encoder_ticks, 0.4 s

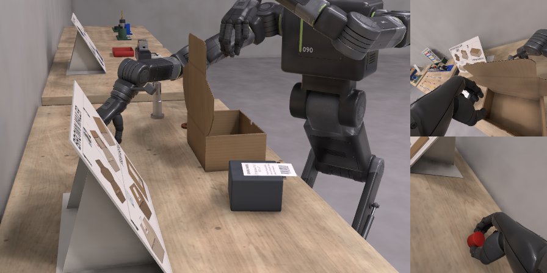R joints 64 26 -41 45 34 -60 23, 703 -344 22, 0 0 -100, 97 -22 0, 28, tips 15 24 124, 24 68 125, 6 67 125, -9 40 62, -21 39 55. L joints 91 0 -60 85 47 -110 67, 497 -73 292, 0 0 -100, -100 0 0, 22, tips 15 -28 124, 24 -65 125, 6 -65 125, -10 -40 66, -22 -39 60. Torso joints 303. Base. Camera 1673 645 495, -79 -54 -31, -57 82 1
2780,2343,1577,2564,2438,1366,2307,28,15,24,124,24,68,125,6,67,125,-9,40,62,-21,39,55,3089,2044,1362,3020,2585,792,2816,22,15,-28,124,24,-65,125,6,-65,125,-10,-40,66,-22,-39,60,303,0,0,2048

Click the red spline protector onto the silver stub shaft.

2781,2344,1577,2567,2439,1362,2307,14,16,33,122,23,64,124,6,63,124,-10,41,57,-21,41,52,3089,2044,1362,3020,2585,792,2816,22,15,-28,124,24,-66,125,7,-65,125,-10,-40,66,-22,-39,60,303,0,0,2048
